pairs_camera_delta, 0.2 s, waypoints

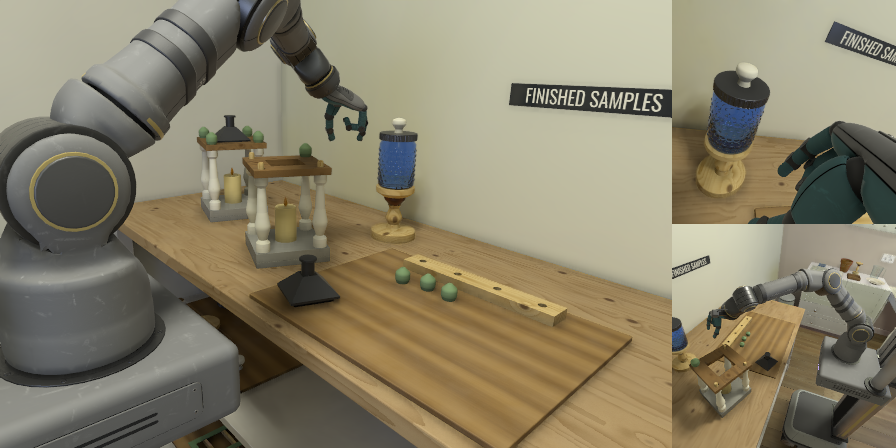R 20 -174 977, -7 75 65, 99 -2 12, 27, tips 13 12 105, 13 67 106, 6 37 62. Base. Camera 1199, 2 -95 -30

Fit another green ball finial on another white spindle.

position x=+63 y=+86 z=-62 rotation rx=-0.7 ry=+0.9 rz=+0.4 grip=+1 thumb thumb_x=+0 thumb_y=+0 thumb_z=+0 index index_x=+0 index_y=+0 index_z=+0 middle middle_x=+0 middle_y=+0 middle_z=+0 | base forward=+0 left=+0 turn_left=+0.0
